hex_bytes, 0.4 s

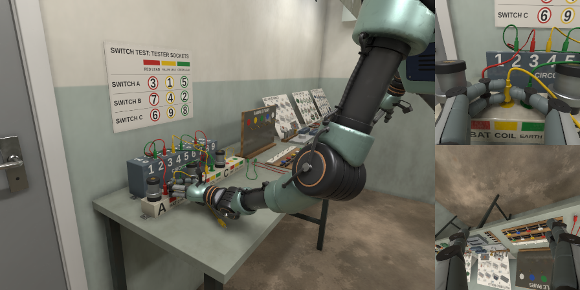R 641 196 997, -3 89 45, -87 19 -45, 126, tips 0 -75 146, 12 74 147, -12 74 147. L -145 350 769, -82 -1 57, 57 3 82, 5, tips 0 11 130, 12 -10 132, -12 -10 132. Base. Camera 420, 0 28 96, 100 -1 0

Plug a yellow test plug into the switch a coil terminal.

80E7F57F78008008000008008008008008008008008008007658007F5800800800FFF800800800800800800800800800800800800
